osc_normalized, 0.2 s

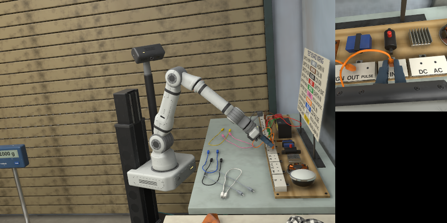R 671 54 889, 67 24 -70, 34 -94 0, 11. Base. Camera 1146 -1566 1534, -53 81 -25, 85 51 -12

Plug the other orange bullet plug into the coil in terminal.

[0.004, -0.004, -0.029, 0.000, 0.000, 0.000, 1.00, 0.000, 0.000, 0.000]
